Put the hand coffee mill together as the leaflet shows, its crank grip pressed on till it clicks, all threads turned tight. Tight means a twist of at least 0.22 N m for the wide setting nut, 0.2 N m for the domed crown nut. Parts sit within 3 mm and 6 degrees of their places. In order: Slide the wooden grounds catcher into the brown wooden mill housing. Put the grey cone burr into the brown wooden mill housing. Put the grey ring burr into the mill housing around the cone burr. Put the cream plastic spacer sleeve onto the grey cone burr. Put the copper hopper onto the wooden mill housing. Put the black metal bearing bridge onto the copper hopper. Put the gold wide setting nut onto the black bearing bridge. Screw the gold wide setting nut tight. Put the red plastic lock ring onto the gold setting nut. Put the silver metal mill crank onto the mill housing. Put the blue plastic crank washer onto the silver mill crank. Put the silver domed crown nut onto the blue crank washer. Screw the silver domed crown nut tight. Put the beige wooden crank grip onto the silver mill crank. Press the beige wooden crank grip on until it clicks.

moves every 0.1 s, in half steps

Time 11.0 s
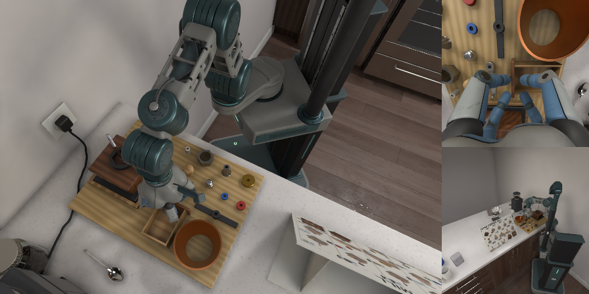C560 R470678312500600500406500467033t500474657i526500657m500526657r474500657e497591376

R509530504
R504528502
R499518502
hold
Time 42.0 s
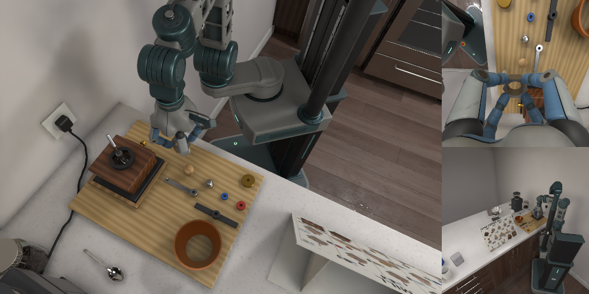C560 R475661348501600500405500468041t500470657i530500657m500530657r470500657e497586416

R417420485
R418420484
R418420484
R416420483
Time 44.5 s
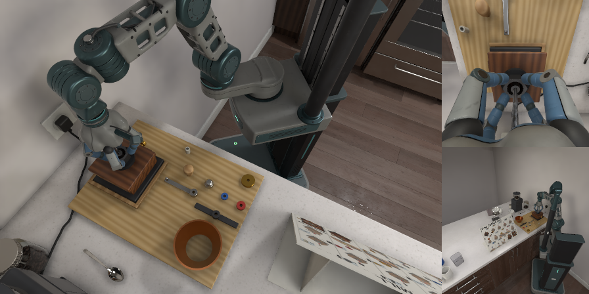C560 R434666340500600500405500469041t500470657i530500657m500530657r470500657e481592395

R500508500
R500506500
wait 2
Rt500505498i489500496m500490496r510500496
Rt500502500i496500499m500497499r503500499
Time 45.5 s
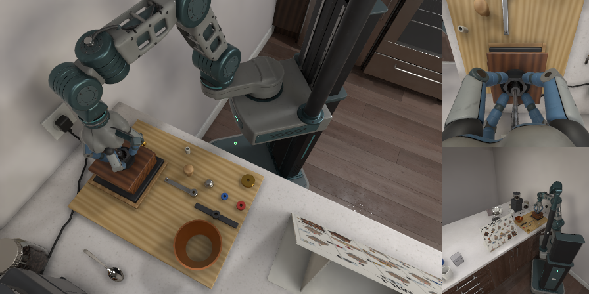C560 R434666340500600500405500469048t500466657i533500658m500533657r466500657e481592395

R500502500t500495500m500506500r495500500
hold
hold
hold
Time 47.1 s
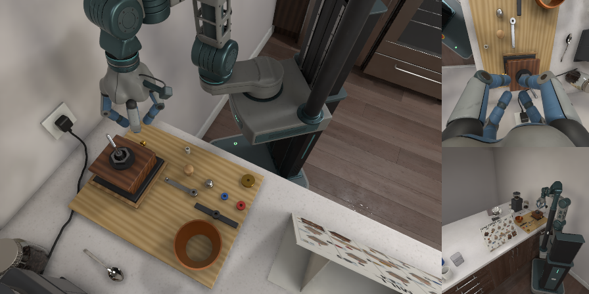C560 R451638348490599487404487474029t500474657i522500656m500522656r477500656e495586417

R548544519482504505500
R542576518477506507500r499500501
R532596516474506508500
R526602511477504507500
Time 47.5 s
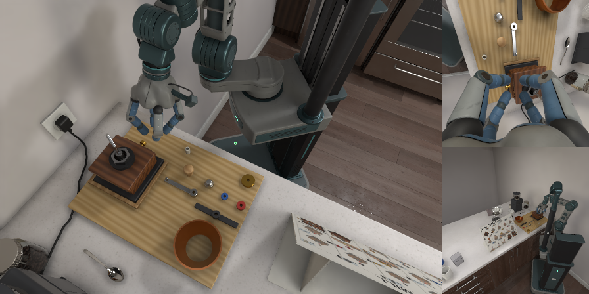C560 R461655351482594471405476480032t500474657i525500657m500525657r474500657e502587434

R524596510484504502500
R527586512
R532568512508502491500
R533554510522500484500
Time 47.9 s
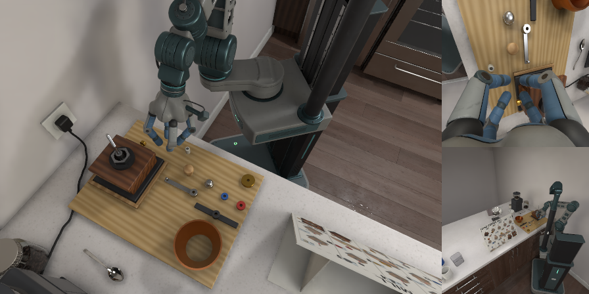C560 R467672354485595471404479483032t500474657i525500657m500525657r474500658e502587438

R533546510530500482500
R534542513531500483500
R538540512534500482500
R535538511531500483500
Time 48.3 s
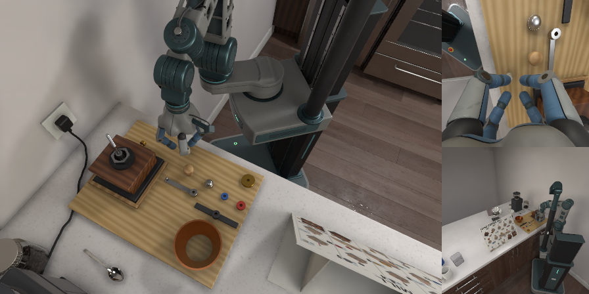C560 R475681357497600494402496480032t500474657i525500657m500525657r474500658e499586425

R523526508519500491500
R509510504508500497500
hold
hold
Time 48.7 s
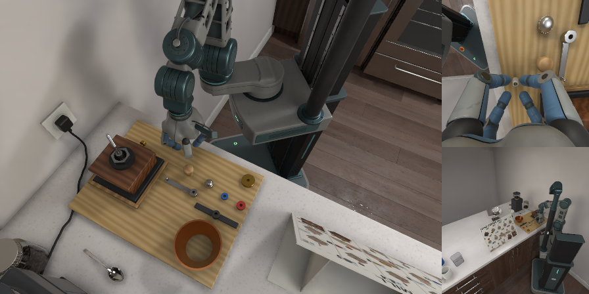C560 R477683358500600500402500479032t500474657i525500657m500525657r474500658e497586419

hold
hold
R497510501
R497524501
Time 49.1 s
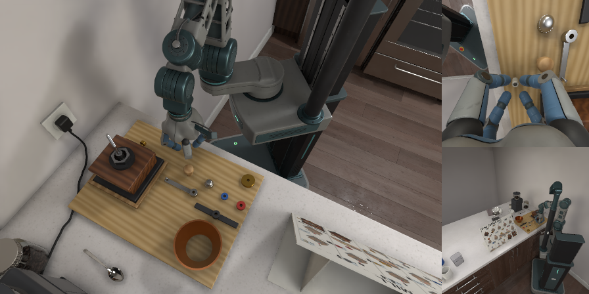C560 R476684358500600500402500479032t500474657i525500657m500525657r474500658e497586419

R499530502
R500526500
R502516501
hold
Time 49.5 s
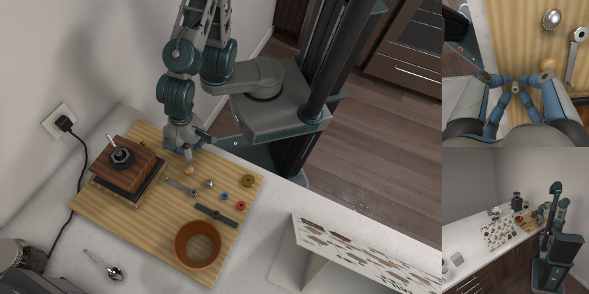C560 R476689358500600500402500479032t500474657i525500657m500525657r474500658e496586416

R500500500
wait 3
Rt500504500i496500500m500496500r505500500
hold
Rt500504500i496500500m500496500r505500500
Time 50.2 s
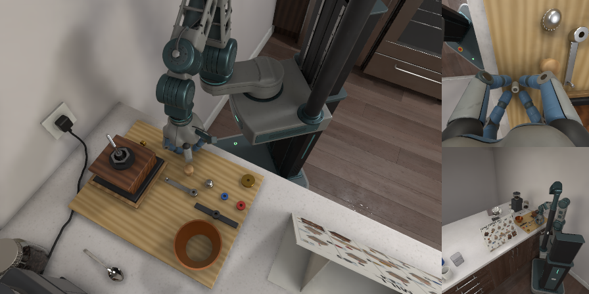C560 R476689358500600500402500479027t500477657i523500657m500523657r478500658e496586416

Rt500504500i496500500m500496500r505500500
Rt500504500i496500500m500496500r505500500
Rt500504500i496500500m500496500r505500500
Rt500504500i496500500m500496500r505500500
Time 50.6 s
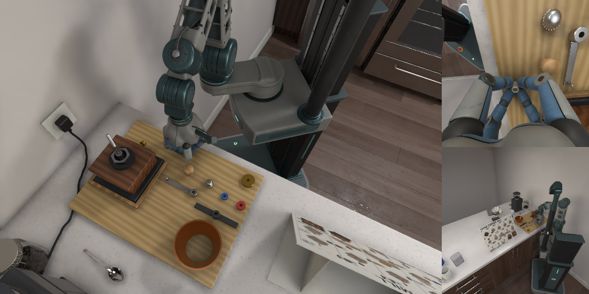C560 R476689358500600500402500479018t500482657i518500657m500518657r483500658e496586416

Rt500504500i496500500m500496500r505500500
Rt500505500i496500500m500496500r506500500
Rt500499500i501500500m500495500r501500499
Rt500503499i495500498m500496498r506500497
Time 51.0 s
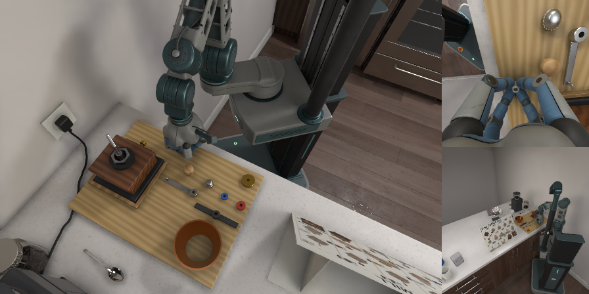C560 R476689358500600500402500479012t500484658i517500658m500515658r486500659e496586416

Rt500507496i488500494m500490494r513500493
Rt500512493i482500490m500485490r519500489
Rt500512493i482500490m500484490r519500489
Rt500511494m500484491
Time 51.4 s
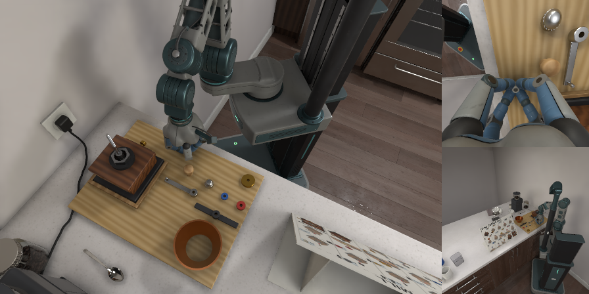C560 R476689358500600500402500479009t500486656i515500657m500514656r487500657e496586416

hold
Rt500510495
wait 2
R496460498
R491422496
R475404491e500500526
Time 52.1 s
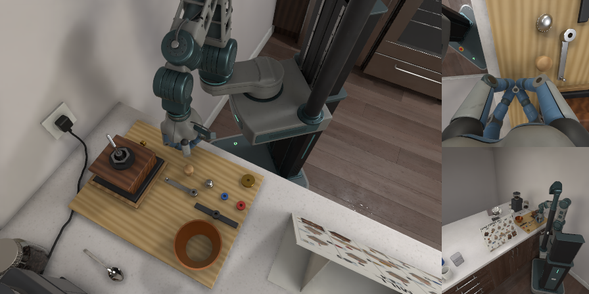C560 R476681357500600500402500479009t500486656i515500657m500514656r487500657e497586420

R459408484
R444412478
R441414474
R440414473
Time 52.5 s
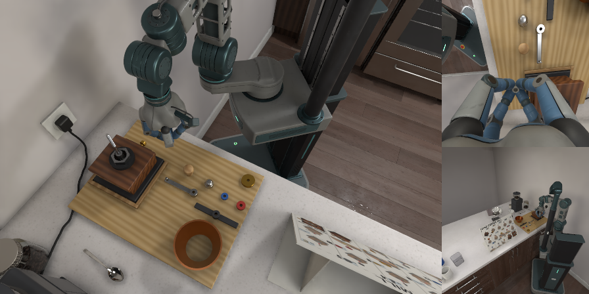C560 R465662353500600500402500479009t500486656i515500657m500514656r487500657e495586418

R439414475
R437414474
R437416474
R434424471
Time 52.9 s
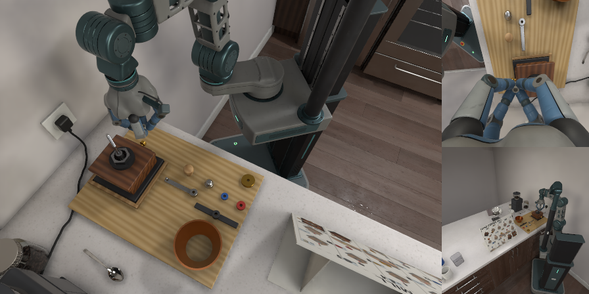C560 R452644348500600500402500480009t500486656i515500657m500514656r487500657e491587409

R430436469
R424464469
R423492471
R450506480
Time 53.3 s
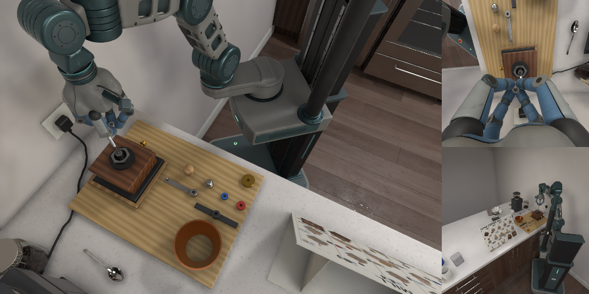C560 R437635342501600500402501479009t500486656i515500657m500514656r487500657e481592395

hold
hold
hold
hold
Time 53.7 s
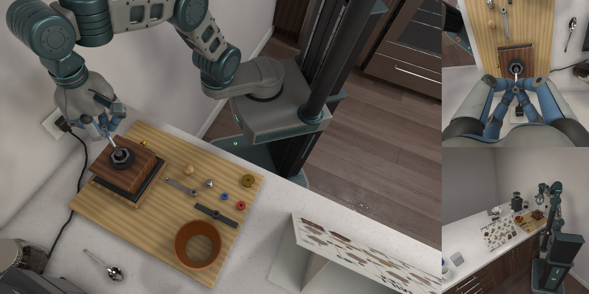C560 R435636341500600500402500479009t500486656i515500657m500514656r487500657e479593393

hold
hold
R498500499
R497502497
R499504497
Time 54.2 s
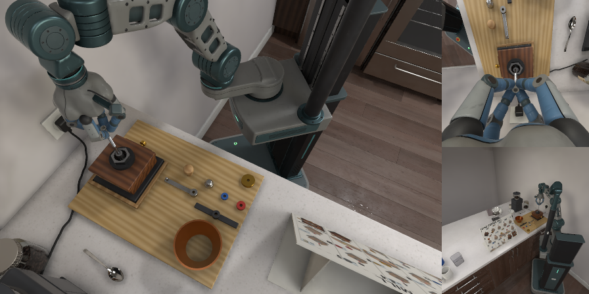C560 R434636341500600500402500479009t500486656i515500657m500514656r487500657e479593393

R500508500
R499508502i482499490m501485492r518499489
R500508500
R500506500
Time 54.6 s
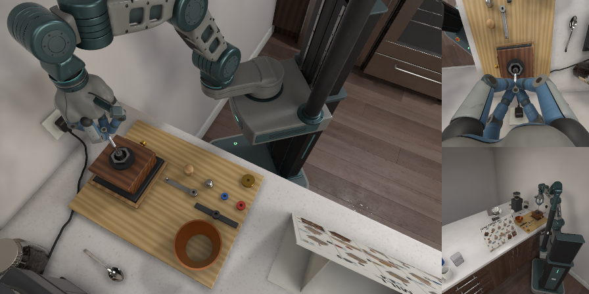C560 R434637341500600500402500479009t500486656i515500657m500514656r487500657e479593393

hold
hold
hold
R500526500
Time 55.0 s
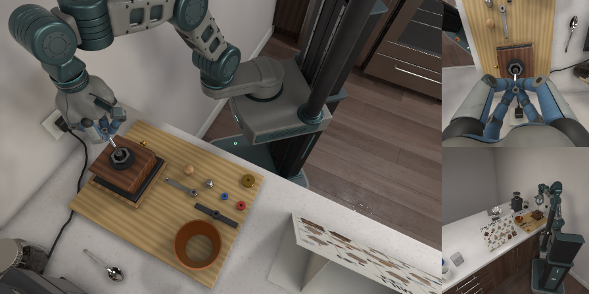C560 R434639341500600500402500479009t500486656i515500657m500514656r487500657e479593394

R500552500
R499562502
R500560500e510492507
R500560500e510492502
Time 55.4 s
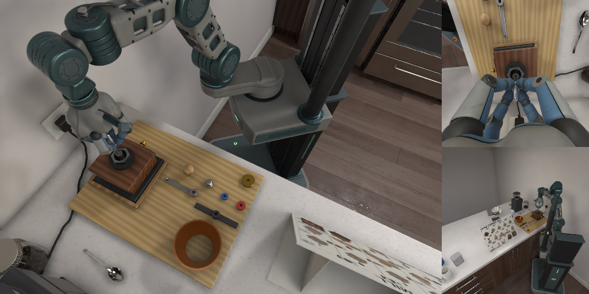C560 R434652341500600500402500479009t500486656i515500657m500514656r487500657e480592396

R501558498
R500544500
R500526500
hold
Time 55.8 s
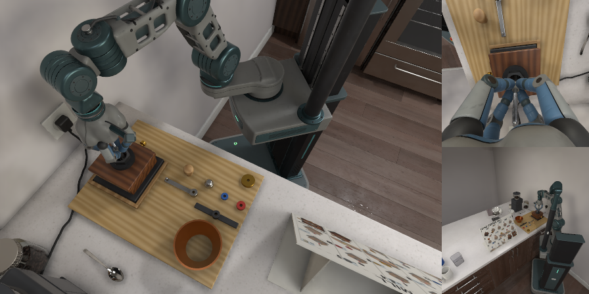C560 R434660341500600500402500479009t500486656i515500657m500514656r487500657e481592396

R500502500
hold
Ri482499490m501485492r518499490
hold
Rt500505498i491499495m500492496r509499495
Rt500499500i500500499m500500499r500500499
Rt500498500i502500500m500502500r498500500
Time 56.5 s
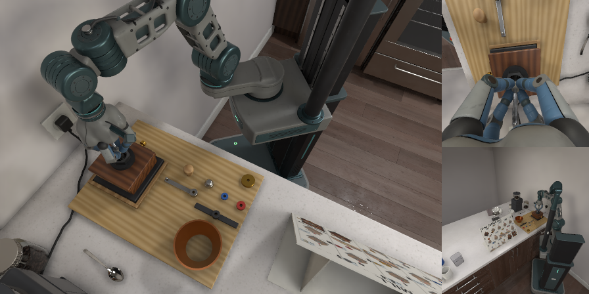C560 R434660341500600500402500479010t500485657i515500657m500514657r486500657e481592396

Rt500496500i504500500m500504500r496500500
Rt500491500i509500500m500509500r489500500
Rt500491500i509500500m500509500r489500499
Ri506500501m500507501r492500500
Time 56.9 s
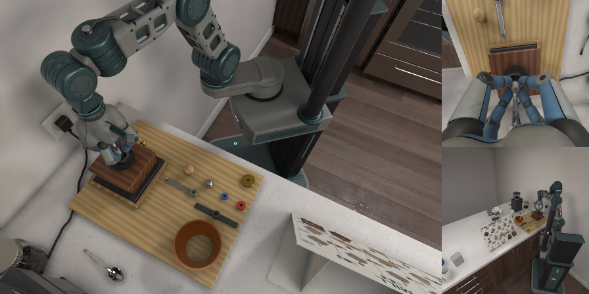C560 R434660340500600500402500479026t500477657i523500657m500522657r477500657e481592396

Rr497500500
Ri501500500
Rt500500501
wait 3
R500460500t500494500i506500500m500506500r494500500
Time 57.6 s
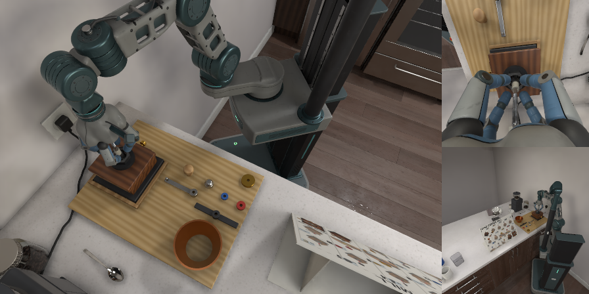C560 R434660341500600500402500479032t500474658i526500657m500525657r475500657e481592396

R500418500t500482500i518500500m500518500r482500500
R502398501t500473500i528500500m500529500r471500500
R506404496497500501500t500467500i535500500m500536500r464500500
R529430473491498505500t500464500i538500500m500538500r462500500
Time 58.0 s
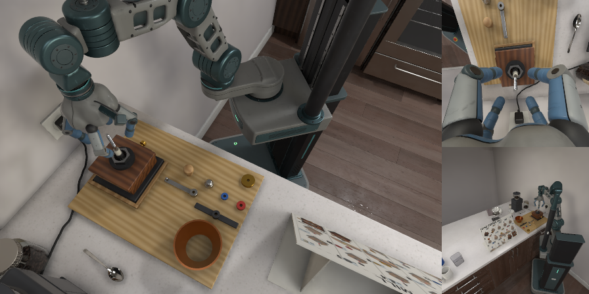C560 R435641340500600499402499479086t500447658i551500658m500551658r448500658e481591394

R555462450486496511500t500475499m500527499e534490508
R568496436481494513500e533490525
R565520437477494512500r495500499e523494536
R567534438476494509500e520494539
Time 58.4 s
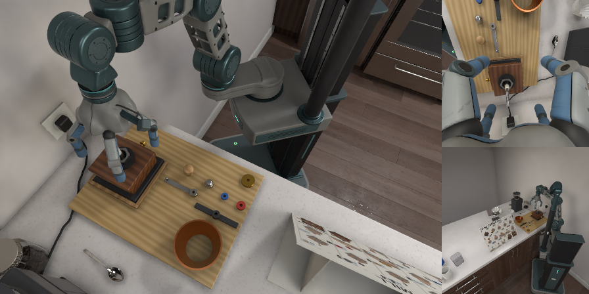C560 R446639328492599486403489477136t500422657i578500658m500578657r422500658e488589398

R575542433474494508500e521494537
R576546431471492507500
R573548429469492506500
R572546431468492503500
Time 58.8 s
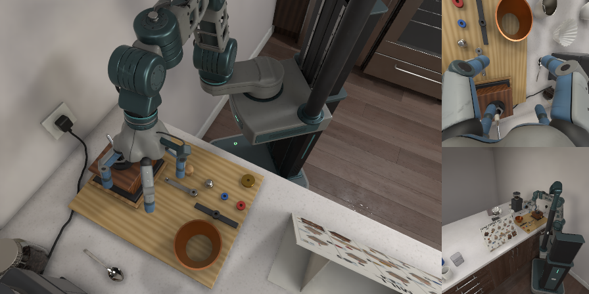C560 R462648313487594467406478475137t500422657i578500658m500578657r422500657e492588403

R574548432469492502500
R570550435472492499500
R564550439477492497500
R550544450496494494500
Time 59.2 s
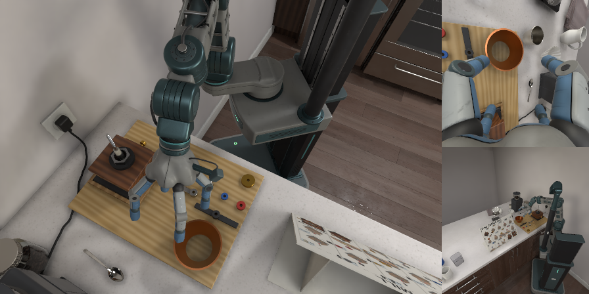C560 R476658299489586450407473475137t500422657i578500658m500578657r422500657e495588401

R537536461518496493500
R525532467534498493500
R524532471538500493500
R523532473538500493500
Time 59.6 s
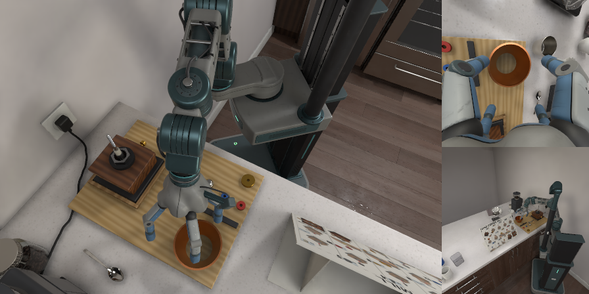C560 R482664292494593464406482470137t500422657i579500658m500578657r422500657e496593384

R524532471537500495500
R524534471537500495500
R524534471537500495500
R517524481526500496500
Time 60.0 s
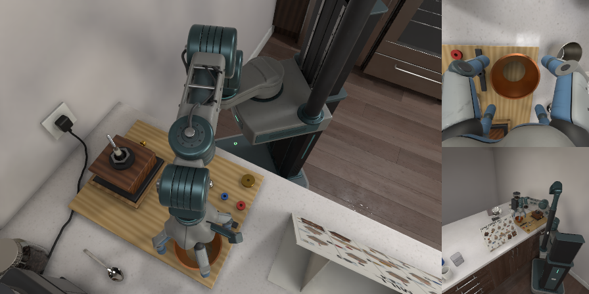C560 R487671287499600492406496467137t500422657i579500658m500578657r422500657e498602361

hold
hold
R499498502500500500500
hold
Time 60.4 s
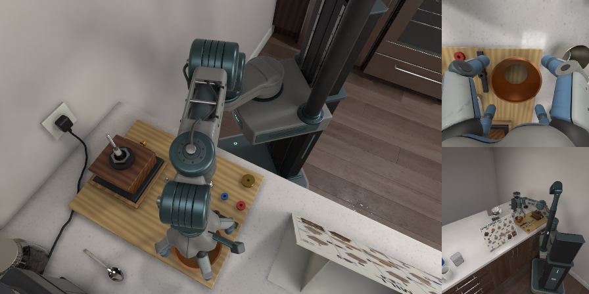C560 R489673286500600500406500467137t500422657i579500658m500578657r422500657e498604357

hold
R498514499
R498530499
R498538499
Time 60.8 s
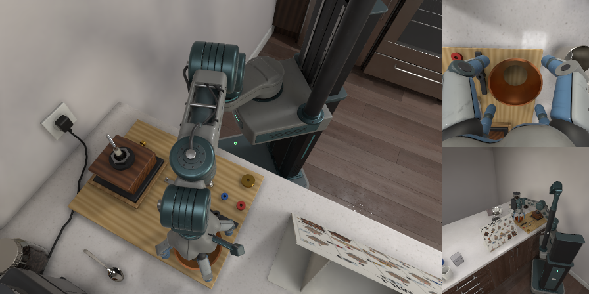C560 R489677286500600500406500467137t500422657i579500658m500578657r422500657e498605357

R498532499
R500520500
hold
hold
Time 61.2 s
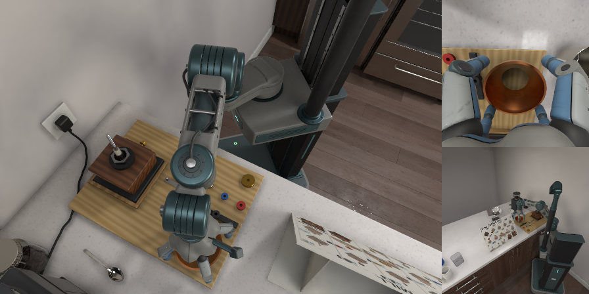C560 R489681285500600500406500467137t500422657i579500658m500578657r422500657e498606356

hold
hold
Rt500506500i495500500m500493500r506500500
Rt500512500i489500500m500487500r513500500
Rt500512500i489500500m500487500
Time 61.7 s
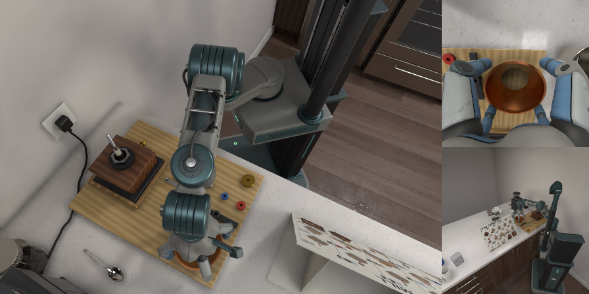C560 R489681285500600500406500467121t500430657i572500658m500570657r430500657e498606356

Rt500512500i489500500m500488500r512500500
Rt500501500i497500500m500499500r501500500
Rt500505500i495500500m500491500r508500500
Rt500510500i487500500m500483500r516500500
Rt500515500i481500500m500477500r523500500
hold
Rm500479499r521500499
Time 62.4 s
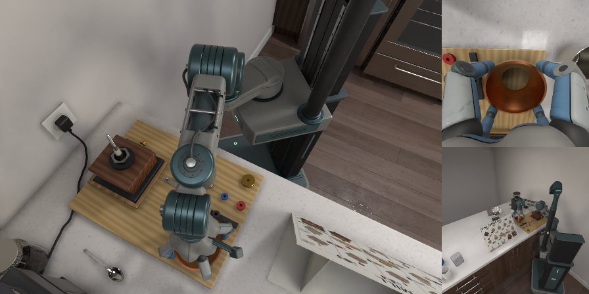C560 R488681285500600500406500467114t500434657i566500658m500566658r433500658e498606356

hold
hold
R496460505
R488422512
R474410530
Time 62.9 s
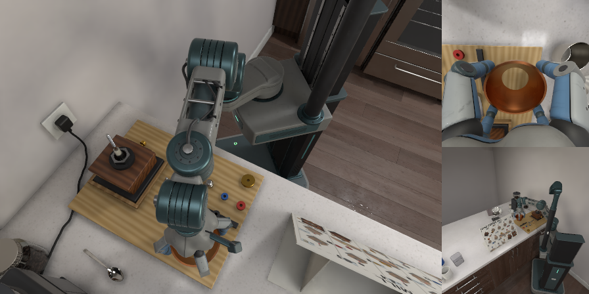C560 R487671287500600500406500467114t500434657i566500658m500566658r433500658e498603358

R456422546
R441432559
R436436566
R439440565
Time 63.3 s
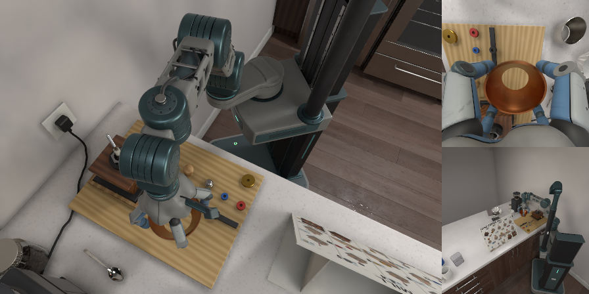C560 R475657300500600499406500467114t500434657i566500658m500566658r433500658e494598368

R439442560e498472534
R446450553e524468519
R461458544e531474509
R467462540e518484510
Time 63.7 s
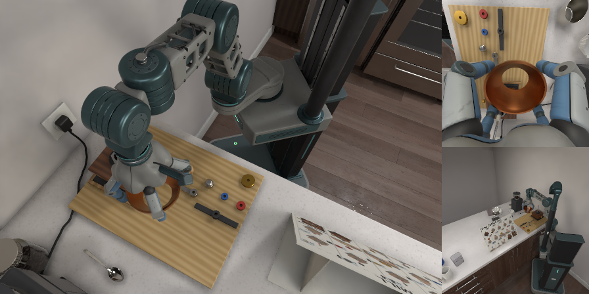C560 R464646310500600500406500467114t500434657i566500658m500566658r433500658e496592374

R455460548e497492516
R445450556
R438442562
R436440566
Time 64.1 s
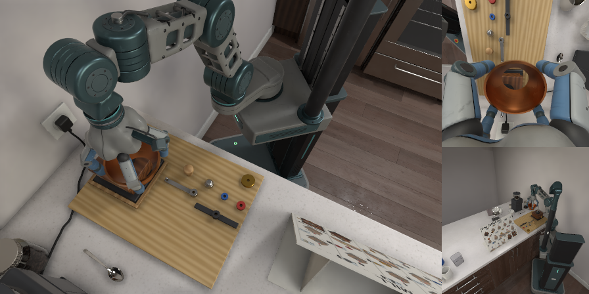C560 R453635322500600499406500467114t500434657i566500658m500566658r433500658e493591378

R434444565
R433450567
R434472565
R437500564
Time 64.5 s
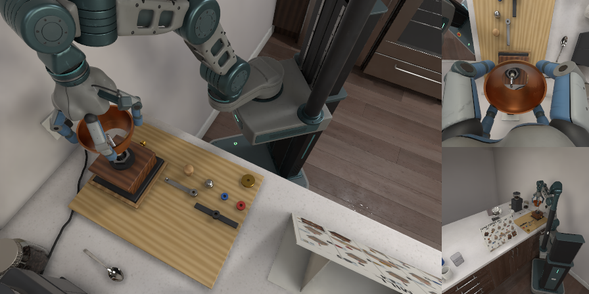C560 R439627336500600499406500467114t500434657i566500658m500566658r433500658e486592382

R457536544
R480568520
R498584504
R503586499
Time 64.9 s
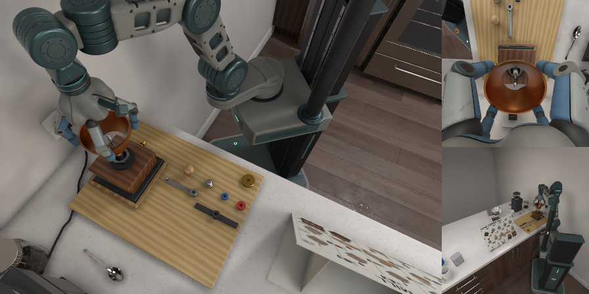C560 R435642340500600500406500467114t500434657i566500658m500566658r433500658e486590389

R501586498
R500584500
R502560501
R502524501
